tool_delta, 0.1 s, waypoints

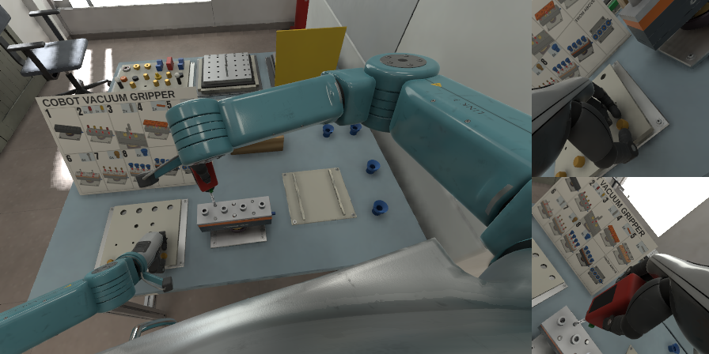R -136 410 298, -1 100 -1, -39 1 92, 35, tips 12 20 124, 24 69 125, 7 72 125. L -277 660 185, 0 100 0, 13 0 -99, 11, tips 18 -28 106, 18 -66 108, 6 -43 74. Base. Head -17 56. Camera 673, 0 83 56, 100 0 0

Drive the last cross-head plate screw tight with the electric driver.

R501500494500500493484t517544482i497481494m498476490 L500501500500500500501t500501501i499500500m500500499 B499500500 E501500
